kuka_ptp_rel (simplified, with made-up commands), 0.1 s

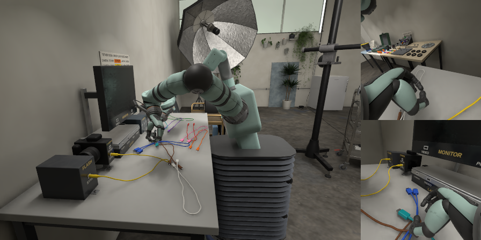R joints 124 42 -110 110 -145 26 -60, 502 96 45, -21 53 -82, 93 37 0, 15, tips 14 20 90, 14 59 92, 6 37 62. L joints 144 83 -128 118 -142 146 -36, 443 410 141, 29 41 -87, 82 -57 0, 0, tips 14 -32 90, 15 -47 92, 5 -36 63. Torso joints 132. Base. Camera 253 1079 423, 11 -96 -27, -99 -11 -2

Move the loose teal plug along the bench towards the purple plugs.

R: PTP_REL {A1 -0.97, A2 -0.95, A3 1.08, A4 0.05, A5 -1.74, A6 3.00, A7 0.96}
L: GRIP(0.4)
